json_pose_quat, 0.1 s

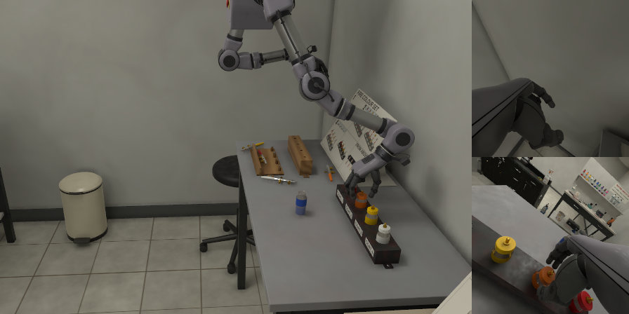R 321 -517 90, 0 0 -100, -100 1 0, 44, tips 17 18 124, 23 78 126, 5 77 125, -11 40 61, -27 39 54. L 388 300 253, 36 -30 -88, -64 -77 0, 28, tips 15 -17 125, 23 -76 126, 5 -43 74, -11 -40 66, -27 -38 59. Base. Camera -218 -1799 826, 9 91 -42, 100 -9 1
{"right": {"position": [0.321, -0.517, 0.090], "rotation": [0.000, -0.705, 0.709, -0.002], "gripper": 0.044, "thumb": [0.017, 0.018, 0.124], "index": [0.023, 0.078, 0.126], "middle": [0.005, 0.077, 0.125], "ring": [-0.011, 0.040, 0.061], "little": [-0.027, 0.039, 0.054]}, "left": {"position": [0.388, 0.300, 0.253], "rotation": [0.083, 0.912, -0.332, 0.228], "gripper": 0.028, "thumb": [0.015, -0.017, 0.125], "index": [0.023, -0.076, 0.126], "middle": [0.005, -0.043, 0.074], "ring": [-0.011, -0.040, 0.066], "little": [-0.027, -0.038, 0.059]}, "base": [0.000, 0.000, 0.000]}

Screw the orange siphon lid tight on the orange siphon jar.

{"right": {"thumb": [0.015, 0.017, 0.124], "index": [0.023, 0.076, 0.126], "ring": [-0.012, 0.040, 0.065], "little": [-0.028, 0.038, 0.058]}, "left": {"middle": [0.005, -0.043, 0.073], "ring": [-0.011, -0.041, 0.066]}}
